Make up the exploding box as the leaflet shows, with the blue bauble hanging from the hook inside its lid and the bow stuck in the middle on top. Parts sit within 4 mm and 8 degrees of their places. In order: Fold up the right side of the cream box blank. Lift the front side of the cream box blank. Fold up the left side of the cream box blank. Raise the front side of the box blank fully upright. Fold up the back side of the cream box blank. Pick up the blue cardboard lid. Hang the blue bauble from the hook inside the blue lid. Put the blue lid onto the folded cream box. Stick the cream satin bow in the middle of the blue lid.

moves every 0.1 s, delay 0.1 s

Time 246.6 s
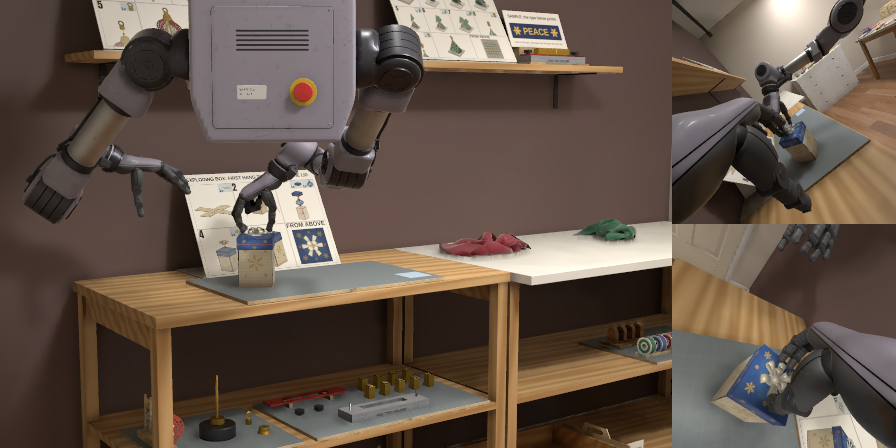C506 R452567844500599514400500499047t515515624i523578626m505575625r488541560l473538554e507525768 L401547811538591518418542462096t515512623i526394624m505394625r484394622l460399604e363536721

R500487500
R500486500t501508499i499494499m500498500
R500493500t501507499i500495499m500497500
Rt500498500i500502500m500501500r500499506l500499505
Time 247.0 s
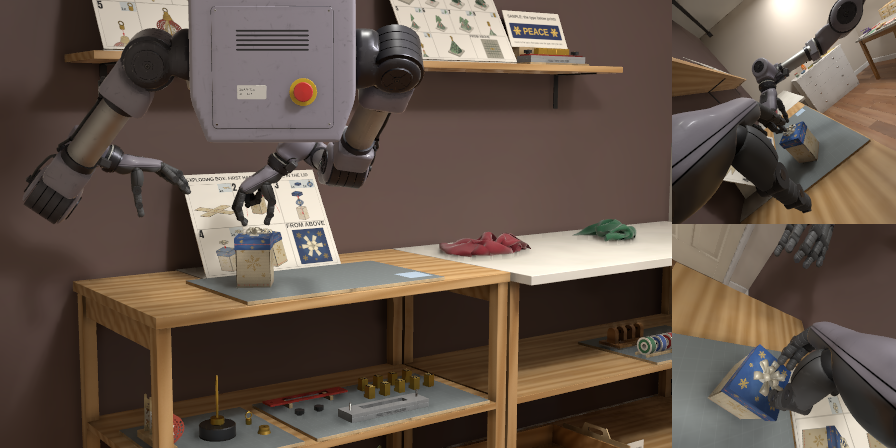C506 R452563844500599514400500499037t515521624i523573625m505574625r488541560l473538554e506525769 L401547811538591518418542462096t515512623i526394624m505394625r484394622l460399604e363536721

Rm500502501
hold
Rr500500502l500500502
hold
hold
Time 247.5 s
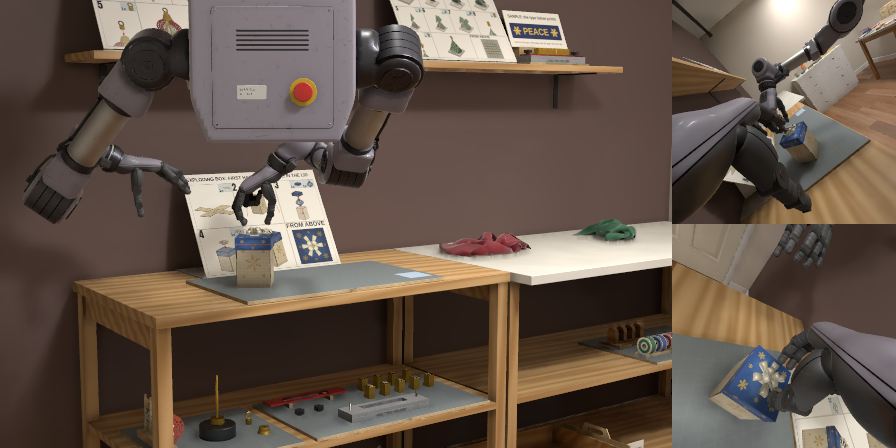C506 R452563844500599514400500499042t515518624i523575625m505575626r489540566l473537560e506525769 L401547811538591518418542462096t515512623i526394624m505394625r484394622l460399604e363536721

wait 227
Rt500499500i500501500m500501499
Rt500495500i500504500m500505499
Rt500492500i501508500m500508500
Rt500490500i501510500m500510500
Rt500489500i501511500m500511500
hold
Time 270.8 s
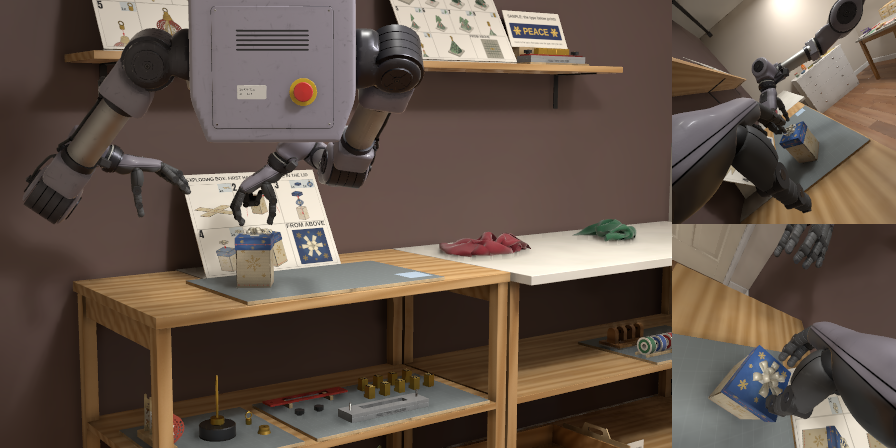C506 R452563844500599514400500499056t515511624i524583625m505583625r489540566l473537560e506525769 L401547811538591518418542462096t515512623i526394624m505394625r484394622l460399604e363536721

hold
hold
hold
R498506499500502500500
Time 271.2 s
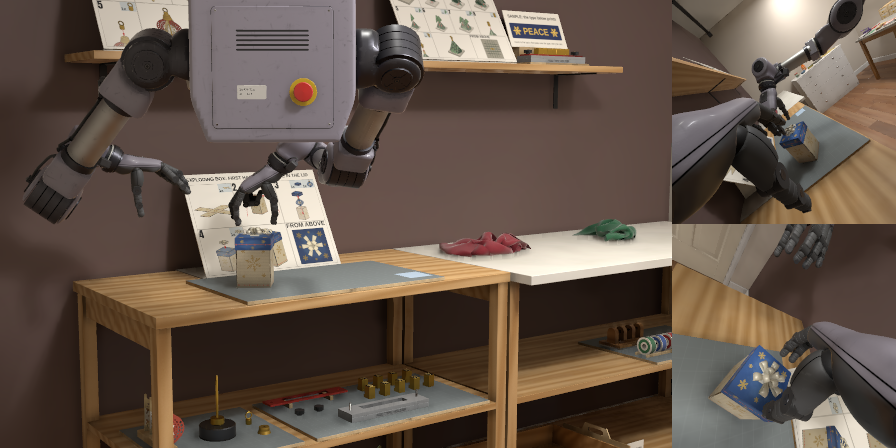C506 R452563844500599514400500499071t515504624i524590625m505590625r489540566l473537560e506525769 L401547811538591518418542462096t515512623i526394624m505394625r484394622l460399604e363536721

R497513497500503500500
R497514497500503500500
R498509499
R499505500
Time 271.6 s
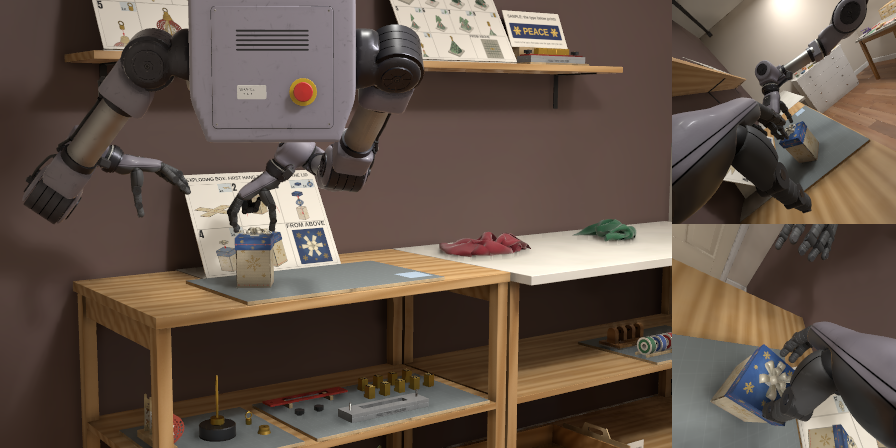C506 R451567843501599514400500503071t515504624i524590625m505590625r489540566l473537560e506526767 L401547810538591518418542462096t515512623i526394624m505394625r484394622l460399604e363536721

hold
hold
Rt500503500i500498500m500499500
Rt500507500i500495500m500495500
Rt500510500i499492500m500492500
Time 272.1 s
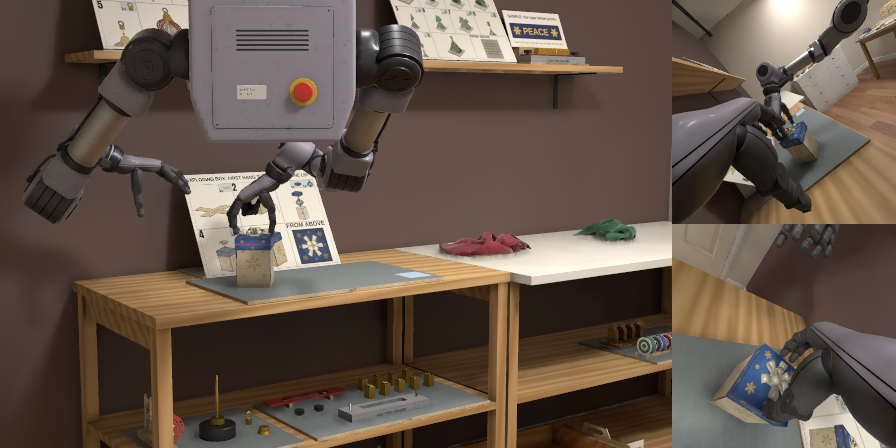C506 R450568843501599514400500503069t515505624i524589625m505590625r489540566l473537560e506527767 L401547811538591518418542462096t515512623i526394624m505394625r484394622l460399604e363536721

Rt500511500i499490500m500490500
Rt500505500i499494500m500489500
Rt500498500i500499500m500495500
Rt500498500i500501500m500496500
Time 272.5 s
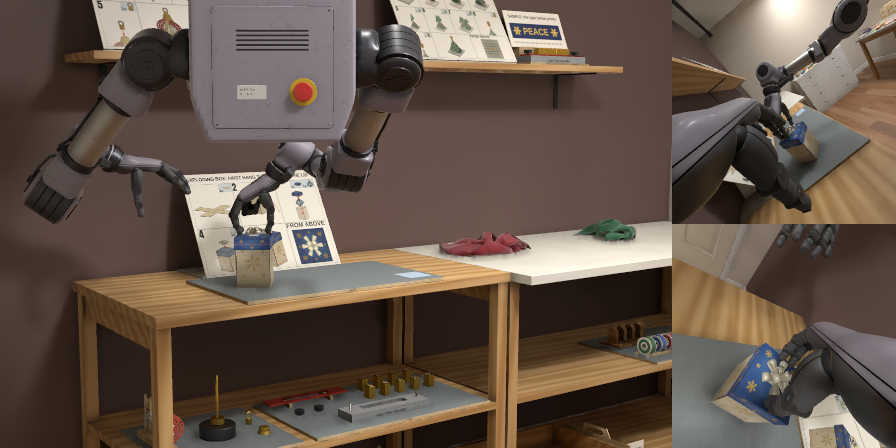C506 R450568843501599514400500503052t515512624i524581625m505578625r489540566l473537560e506527767 L401547811538591518418542462096t515512623i526394624m505394625r484394622l460399604e363536721

Rt500505500i500498500m500501500
Rt501510500i500496500m500498500r500500497l500500498
Rt501513499i500494500m500497499
Ri499493500m500496499r500500497l500500497
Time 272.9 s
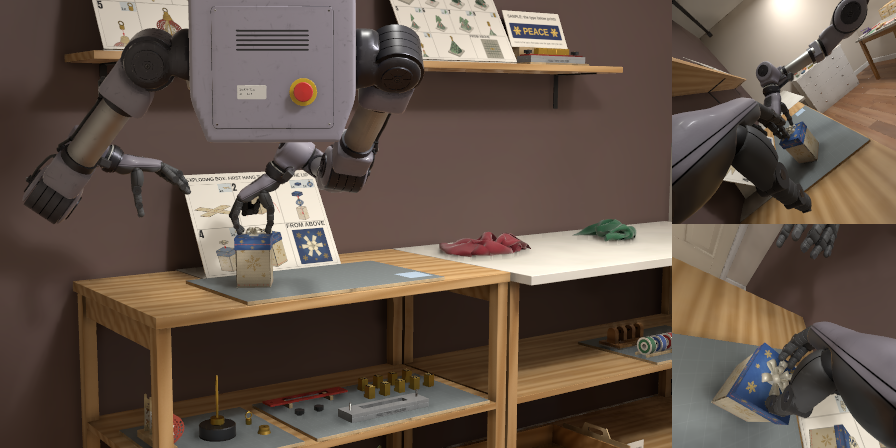C506 R450568843501599514400500503051t515514624i524581625m505578625r489540564l473537559e506527767 L401547811538591518418542462096t515512623i526394624m505394625r484394622l460399604e363536721

Rt501511499i499491499m500495499r500500497
Rt501511499i499489499l500500498
Rr500500497l500500498
Rm500499500r500500497l500500498
hold
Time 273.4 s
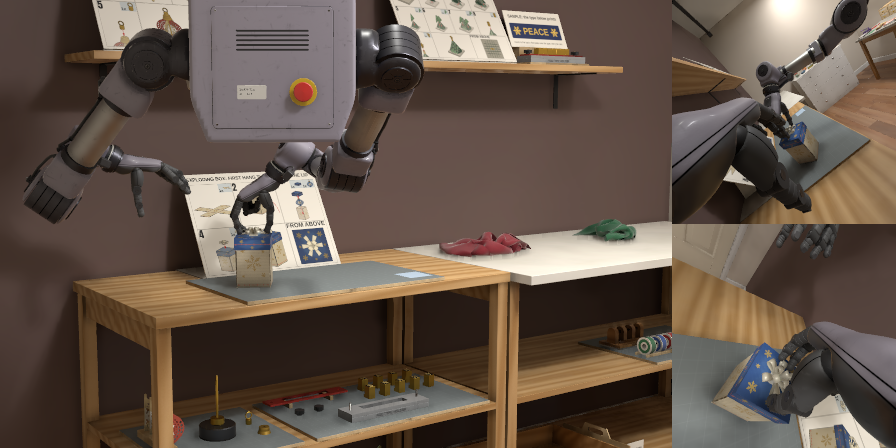C506 R450568843501599514400500503047t514515624i524581625m505573624r489540561l473537556e506527767 L401547811538591518418542462096t515512623i526394624m505394625r484394622l460399604e363536721

Rt502512499r500501497l500501498
hold
hold
R500502499r500501499l500501498
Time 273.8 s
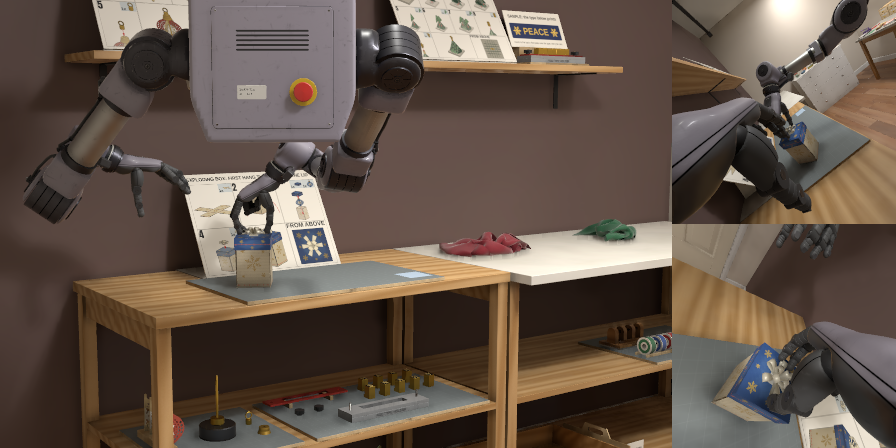C506 R450568843501599514400500503047t514515624i524581625m505573625r488541557l473538553e506527767 L401547811538591518418542462096t515512623i526394624m505394625r484394622l460399604e363536721

R500504499
R500505500
R500506499
hold
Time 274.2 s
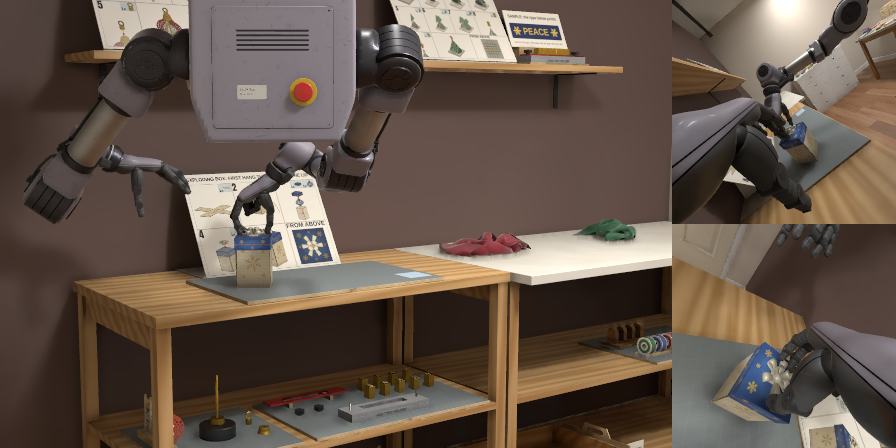C506 R451568843500599514400500503047t514515625i524581625m505573624r488542556l472539551e506527767 L401547811538591518418542462096t515512623i526394624m505394625r484394622l460399604e363536721

R500505499t503512498r500501500l500501499
hold
hold
hold
hold
hold
hold
hold
hold
hold
hold
hold
hold
hold
Rm500501501
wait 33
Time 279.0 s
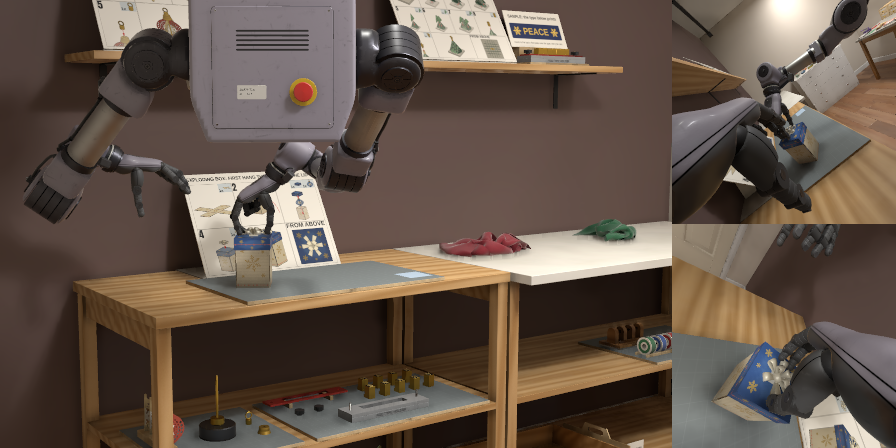C506 R450569843500599514400500503048t515514624i524581625m505573624r488543556l472540550e506527767 L401547811538591518418542462096t515512623i526394624m505394625r484394622l460399604e363536721

hold
hold
hold
Rt504512499m500499499
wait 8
R501502498
R501499498
R500497499
R500495500
Rt500512499m500501501
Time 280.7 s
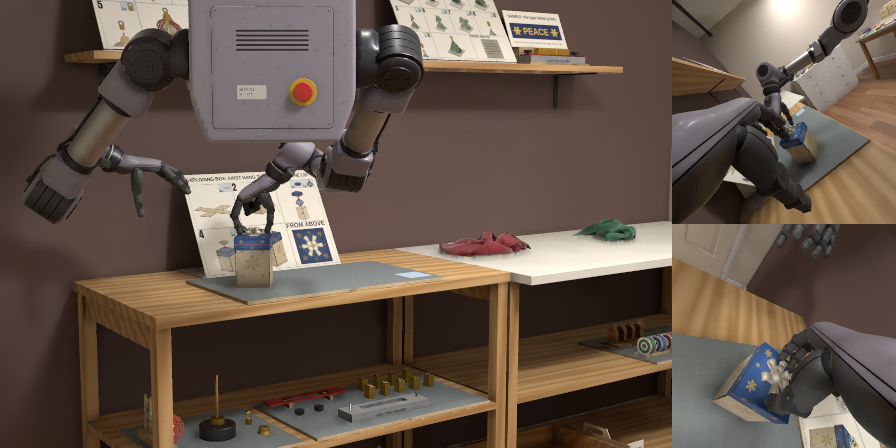C506 R451568843501599514400500503047t516515624i524581626m505573624r488543556l472540550e506527767 L401547811538591518418542462096t515512623i526394624m505394625r484394622l460399604e363536721

R500498500
hold
hold
hold
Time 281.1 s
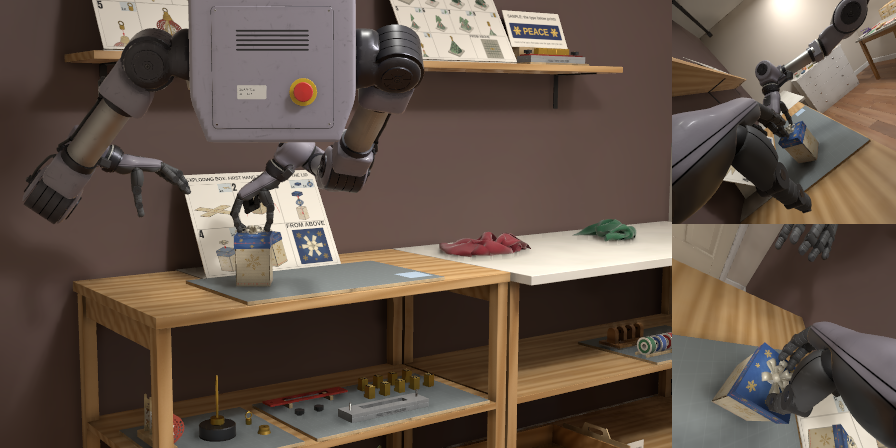C506 R451567843501599514400500503047t515515624i524581626m505574625r488543556l472540550e506527767 L401547811538591518418542462096t515512623i526394624m505394625r484394622l460399604e363536721

hold
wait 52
Rt500511499m500499500
hold
hold
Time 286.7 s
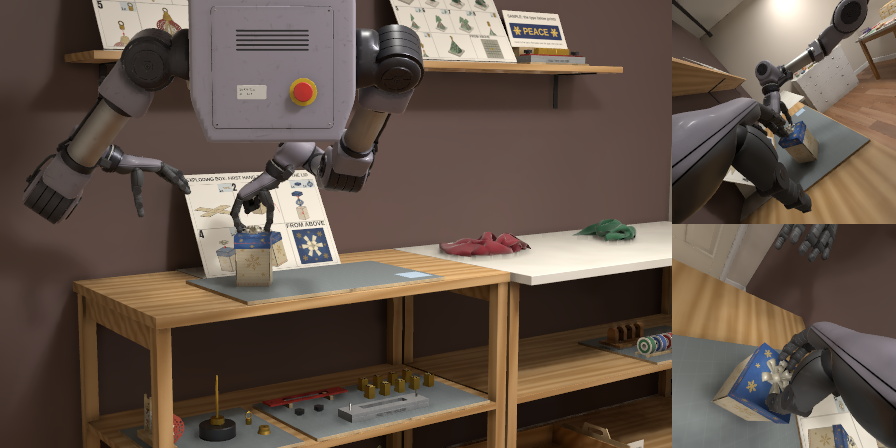C506 R451567843501599514400500503047t515515624i524581626m505574625r488543556l472540550e505527767 L401547811538591518418542462096t515512623i526394624m505394625r484394622l460399604e363536721

hold
hold
Rt503511499
hold
hold
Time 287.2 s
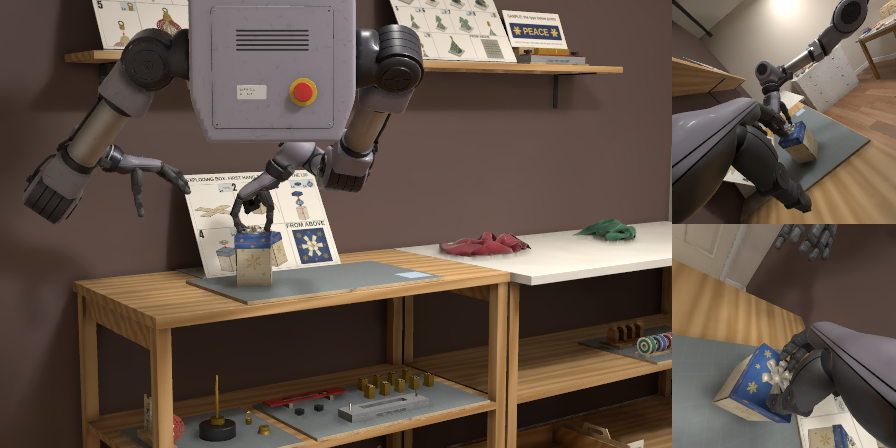C506 R451567843501599514400500503047t514515624i524581626m505573625r488543556l472540550e505527767 L401547811538591518418542462096t515512623i526394624m505394625r484394622l460399604e363536721

hold
hold
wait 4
R500502500
R500504500
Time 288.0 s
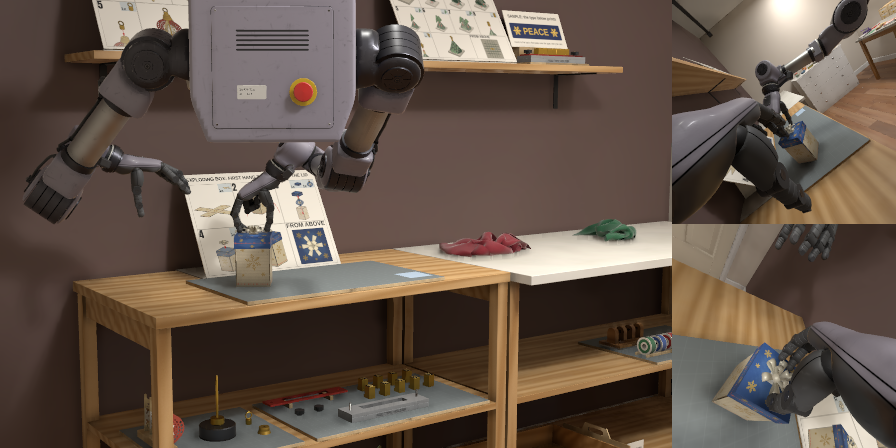C506 R451567843501599514400500503047t515515625i524581626m505573625r488543556l472540550e506527767 L401547811538591518418542462096t515512623i526394624m505394625r484394622l460399604e363536721

R500505500
R500504500
R500502500
R500500500t501509499i499492499
Rt500503500i500497500
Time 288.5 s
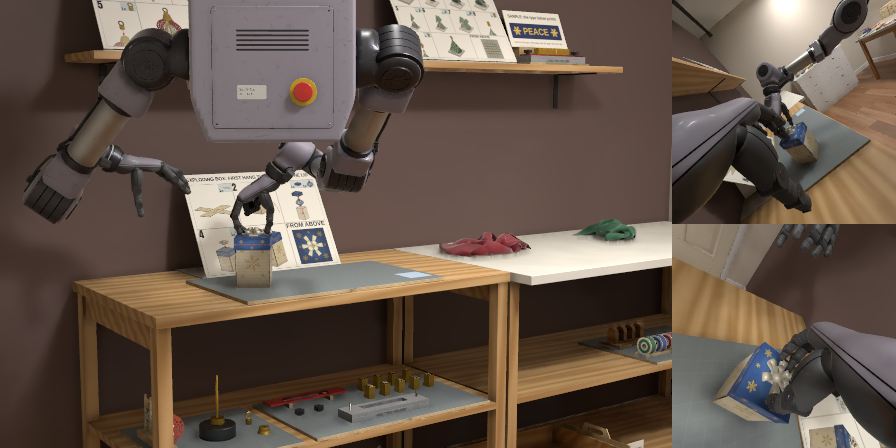C506 R450568843500599514400500503047t515515625i524581626m505573625r488543556l472540550e506527767 L401547811538591518418542462096t515512623i526394624m505394625r484394622l460399604e363536721

Rt500499500i500501500
Rm500501500
Rt500499500i500501500m500502500
Rt500499500i500501500
Rt500497500i500503500m500504500
Rt500494500i501507500m500511500r500499503l500499503
Rt500492500i501509500m500515500r500498506l500499504
